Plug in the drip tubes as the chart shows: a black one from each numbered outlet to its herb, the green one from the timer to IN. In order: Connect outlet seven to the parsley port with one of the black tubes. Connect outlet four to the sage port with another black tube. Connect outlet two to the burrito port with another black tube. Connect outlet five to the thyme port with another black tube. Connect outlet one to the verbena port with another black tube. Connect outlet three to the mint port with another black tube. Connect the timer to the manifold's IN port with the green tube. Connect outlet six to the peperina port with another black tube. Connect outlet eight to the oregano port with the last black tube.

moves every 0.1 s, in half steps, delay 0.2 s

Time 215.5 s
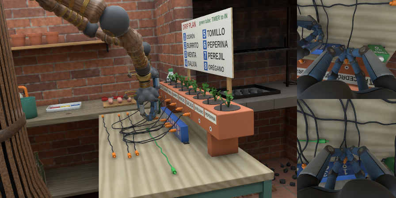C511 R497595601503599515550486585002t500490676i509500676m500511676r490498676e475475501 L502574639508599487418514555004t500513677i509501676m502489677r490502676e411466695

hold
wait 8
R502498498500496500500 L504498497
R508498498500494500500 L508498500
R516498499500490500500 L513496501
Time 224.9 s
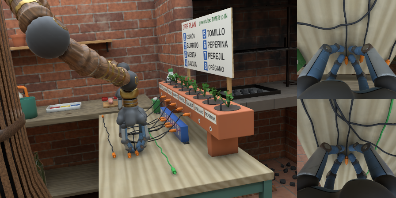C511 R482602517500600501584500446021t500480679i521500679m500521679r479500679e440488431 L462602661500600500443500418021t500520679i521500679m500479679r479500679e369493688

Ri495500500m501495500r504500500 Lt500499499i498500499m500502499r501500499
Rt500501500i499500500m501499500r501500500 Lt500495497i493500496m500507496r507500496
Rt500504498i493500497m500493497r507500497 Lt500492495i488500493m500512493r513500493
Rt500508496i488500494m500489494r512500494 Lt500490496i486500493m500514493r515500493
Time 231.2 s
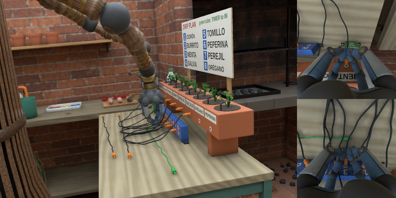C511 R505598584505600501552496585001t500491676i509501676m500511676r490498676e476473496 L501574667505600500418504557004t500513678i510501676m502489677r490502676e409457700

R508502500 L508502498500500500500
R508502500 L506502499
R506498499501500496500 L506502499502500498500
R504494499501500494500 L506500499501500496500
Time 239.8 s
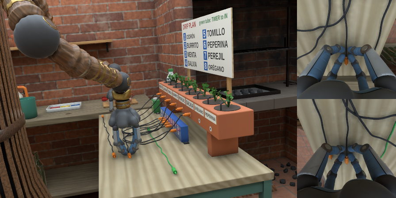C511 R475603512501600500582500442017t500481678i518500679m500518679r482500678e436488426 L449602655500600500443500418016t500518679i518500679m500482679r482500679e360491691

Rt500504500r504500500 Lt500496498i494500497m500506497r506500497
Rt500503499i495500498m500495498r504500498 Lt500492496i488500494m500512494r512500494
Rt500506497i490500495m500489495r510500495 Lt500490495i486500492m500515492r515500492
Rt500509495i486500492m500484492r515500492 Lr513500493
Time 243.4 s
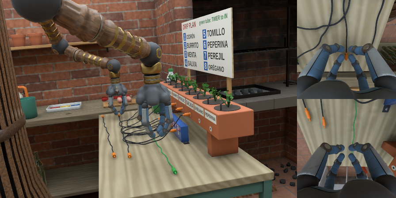C511 R509580485499600500584501446026t500478679i523500679m500523679r477500679e444467415 L449596655499600500443500418025t500523679i523500679m500477679r477500679e359489693

R521570481e511526530
R510554490
R501534496
R496514499
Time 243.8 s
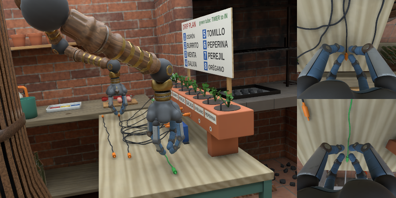C511 R514594480499600500584501446026t500478679i523500679m500523679r477500679e446473420 L449596655499600500443500418025t500523679i523500679m500477679r477500679e359489693

R496502501
hold
hold
hold
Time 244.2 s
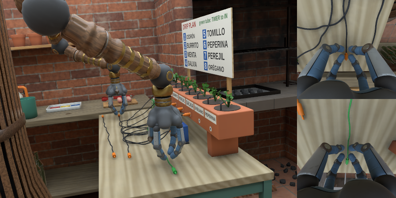C511 R514596480500600500584500446026t500478679i523500679m500523679r477500679e445474421 L448596655499600500443500418025t500523679i523500679m500477679r477500679e359489693

hold
hold
R498498502 L498500500
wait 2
L498498500
hold
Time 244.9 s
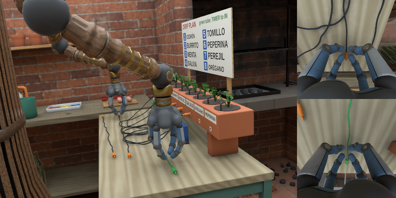C511 R514596481500600500584500446026t500478679i523500679m500523679r477500679e445474421 L449596655499600500443500418025t500523679i523500679m500477679r477500679e359489693

R501502494
R504504481500504500500
R508508470500508500500
R511514463500510500500
R510520469500508500500
R505522483e506508511
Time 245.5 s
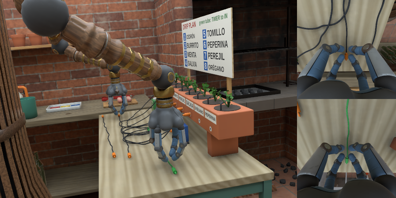C511 R516598476500600500582500443026t500478679i523500679m500523679r477500679e444475421 L449596655499600500443500418025t500523679i523500679m500477679r477500679e359489693

R499520494
R498514498
R498510500
Rt500499500
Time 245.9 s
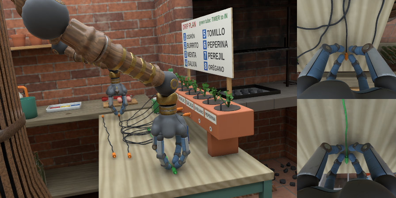C511 R517602473500600500581501441025t500478679i523500679m500523679r478500679e444477422 L449596655499600500443500418025t500523679i523500679m500477679r477500679e359489693

Rt500505500i495500500m500495500r505500500
hold
Rt500505500i495500500m500495500r505500500
Rt500505500i495500500m500495500r505500500
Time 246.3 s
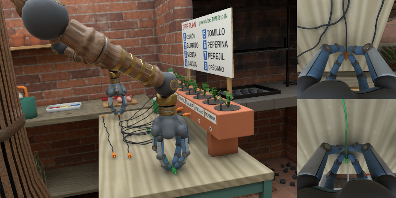C511 R517602473500600500581500441021t500480679i521500679m500521679r480500679e444477423 L448596655499600500443500418025t500523679i523500679m500477679r477500679e359489693

Rt500501499i499500499m500499499r501500499
Rt500505498i493500497m500493497r507500497
Rt500508496i488500494m500488494r512500494
Rt500510496i486500493m500486493r514500493
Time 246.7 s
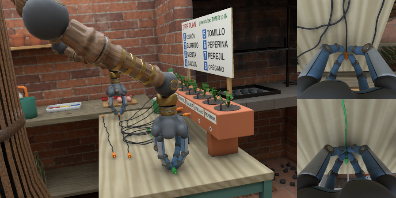C511 R517603473500600500581500441011t500485678i516500678m500516678r484500678e444477423 L448596655499600500443500418025t500523679i523500679m500477679r477500679e359489693

Rt500507496
hold
hold
Rt500506497
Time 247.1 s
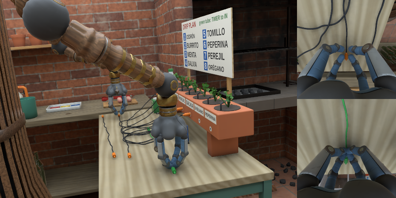C511 R517603473500600500581500441003t500490676i510500676m501512677r488499677e444477423 L448596655499600500443500418025t500523679i523500679m500477679r477500679e359489693

hold
hold
R498500500t500512492i481500488m499480487r521501487 L501480496
R498494498t500521485i470500476m499468475r532501475 L502456491
R499480494t500523484i468500474m499466473r534501473 L504432489e506480517
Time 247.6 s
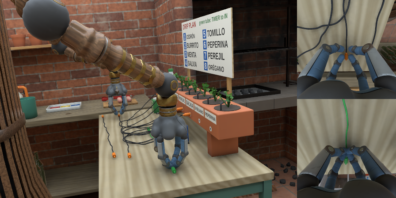C511 R517603473500600500581500441002t500490676i510500676m501512677r489499677e444477423 L449595655500600500443500418025t500523679i523500679m500477679r477500679e359489693

R499468486t500523484i468500474r534501473 L507418484e512476520
R501464475m499466473 L516424468500500500500
R501466467t500520485i470500477m499468476r531501476 L524438450
R501468455t500515490i477500484m499475483r524501483e495476477 L537456431
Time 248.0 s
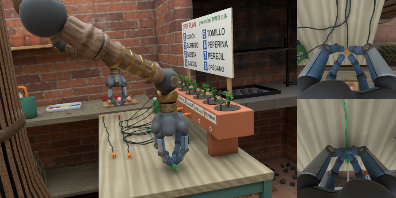C511 R518597470500600500581500441001t500491676i509500675m501511676r489499676e443474419 L451579651500600500443500418025t500522679i523500679m500477679r477500679e360485697

R501472447500500500500t500510494i485500491m499483490r517501490e493474475 L546468417
R503474444t500508495i487500492m499485491r515501491 L549472410
R503474444 L547472410
R501472445t500509494i485500491m499483490r516501490 L545472411500498498500e579522459
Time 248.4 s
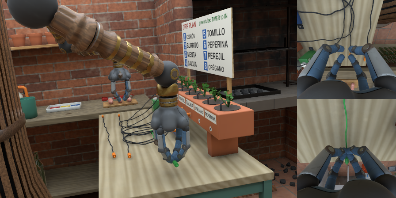C511 R518591459500600500581500441002t500490677i510500676m501512677r489499677e440469413 L461570634499600500443500418025t500522679i523500679m500477679r477500679e375489691

R501472447t500510494i485500490m499482489r517501489 L544472417e577516459
R499476457i484500490r518501489 L535478433e564512464
R500482469t500511493i483500489m499481488r519501488 L523484452
R499490486m499480487r520501487 L511492475
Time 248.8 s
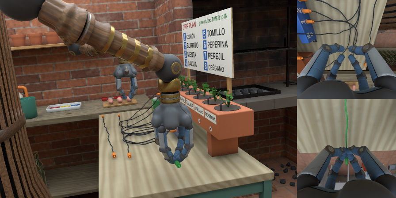C511 R519586447500600500581500441002t500490677i510500676m501512677r489499677e436465407 L470565616500600500444500417025t500522679i523500679m500477679r477500679e390493683

Rt500512492i482500488
Rt500513492i481500487m499479486r521501486
R496496503i480500487m499478486
Rt500514491i480500486m499477485r522501485
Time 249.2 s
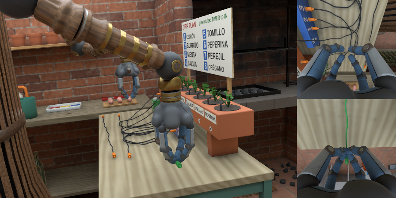C511 R519585445500600500581500441002t500490677i509500676m501512677r489499677e436464407 L472564612500600500444500417025t500522679i523500679m500477679r477500679e393494681

Ri479500485m499477484r523501484
Rt500515491i478500485m499476484r524501484
Rt500516490i477500484m499476483r524501483
R498498500t500516489i476500483m499475482r525501482 L498498500
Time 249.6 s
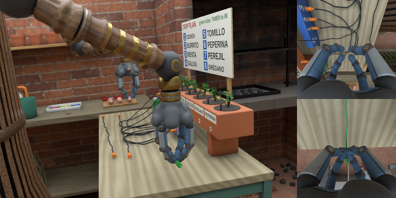C511 R519585445500600500581500441002t500490677i509500676m501511677r489499677e436464407 L472564612500600500444500417025t500522679i523500679m500477679r477500679e393494681

R498494492m499474482r526501482 L504498481
R498492480 L511500455
R498490464t500516489e496488493 L519500424e556512454
R498488451t500512492i482500488m499480487r519501487e496486489 L526500399500502500500e571512438
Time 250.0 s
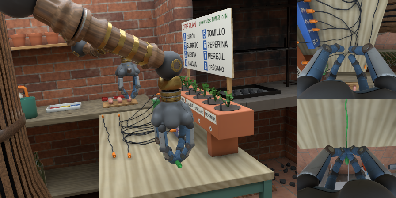C511 R519584443500600500581500441002t500490677i509500676m501511677r489499677e435464406 L474564608500600500444500417025t500522679i523500679m500477679r477500679e396495678

R497486447t500509495i486500492m499485491r515501491e491488488 L529498388e577512429
R498486449e492490489 L529498388500502498500e574508423
R498484449t500510494i486500491m499484490r516501490e492490491 L528498390e571504422
R496484452i485500490m499483489r517501489e494490491 L528498392e569498420
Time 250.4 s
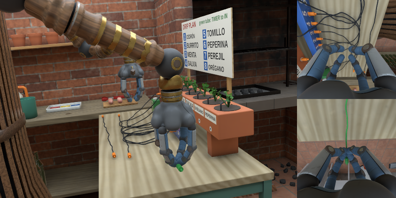C511 R519582432500600500581500441003t500490677i510500676m501512677r489499677e432460402 L480564584499600500443500418025t500522679i523500679m500477679r477500679e412497663

R496486450t500511493i484500489m499482488r518501488 L528498392500502498500e568492416
R498486449t500512493i483500489m499481488r519501488 L530498391e566488415
R498484449m499480487r520501487 L530500391497502496500e563484413
R498484451t500513492i482500488 L530502391497502496500e557480412
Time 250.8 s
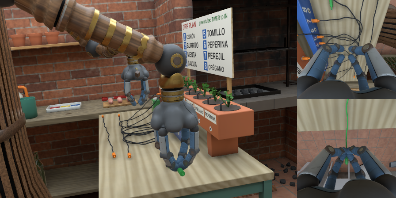C511 R519579420500600500581500441002t500490677i509500676m501512677r489499677e430458400 L487564559499600501442500418025t500522679i523500679m500477679r477500679e428496644

R498486460i481500487m499479486r521501486 L530510402497502496500e549478414
R496490472t500514491i480500487m499478486r522501486 L529520414e542480418
R497494486i480500486m499477485r522501485 L531526422497502496500e534480419
Rt500515490i479500485r523501484 L529530426e529480416
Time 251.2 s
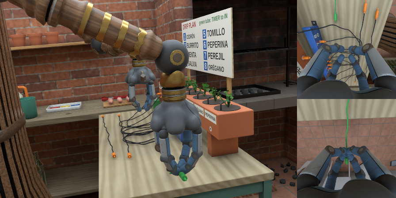C511 R519577411500600500581500441002t500490677i509500676m501512677r489499677e428456398 L494567537499600501441500419025t500522679i523500679m500477679r477500679e439491625

Ri478500485m499476484r524501484 L530532428497502496500e527478413
Rt500516490m499475483r525501483 L532534428e523476407
Rt500516489i477500484m499475482r525501482 L532532428497502496500e518474402
L530530428e515470395
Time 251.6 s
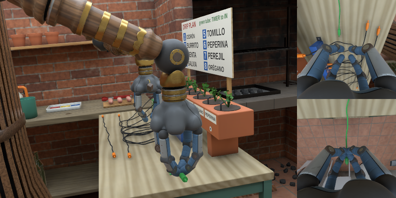C511 R519577410500600500581500441002t500490677i509500676m502512677r489499677e428456398 L501575520499600501440500420025t500522679i523500679m500477679r477500679e445487606

L527530433497502496500e510468392
L526526439
R496496503 L524522448497502496500
L520518457
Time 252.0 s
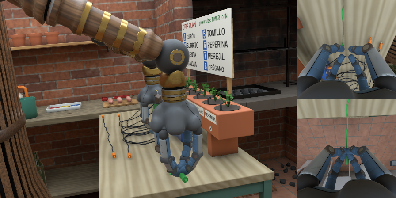C511 R519577410500600500581500441002t500490677i509500676m502512677r489499677e428456398 L507582504499600501439500421025t500522679i523500679m500477679r477500679e446480583

L514510470
hold
L500496502
hold
